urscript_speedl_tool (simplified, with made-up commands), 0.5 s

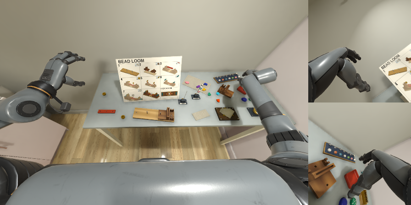R 640 521 520, 34 94 11, 33 -23 91, 96, tips 17 -13 122, 29 106 123, 6 107 125, -18 107 121. L -310 288 349, 11 64 76, -9 77 -64, 84, tips 17 4 123, 28 -96 125, 6 -98 125, -17 -97 121. Base. Camera 650, 0 83 55, 100 0 0

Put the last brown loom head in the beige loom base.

right: speedl(in_tool([0.022, -0.066, 0.067, 0.49, 0.40, 0.57]), a=5)
right: rq_move(0)
right: set_thumb([0.000, 0.000, 0.000])
right: set_index([0.000, 0.000, 0.000])
right: set_middle([0.000, 0.000, 0.000])
right: set_ring([0.000, 0.000, 0.000])
left: speedl(in_tool([0.000, 0.000, 0.000, 0.00, 0.00, 0.00]), a=5)
left: rq_move(31)
left: set_thumb([0.000, 0.000, 0.000])
left: set_index([0.000, 0.000, 0.000])
left: set_middle([0.000, 0.000, 0.000])
left: set_ring([0.000, 0.000, 0.000])
set_base([0.000, 0.000, 0.000])
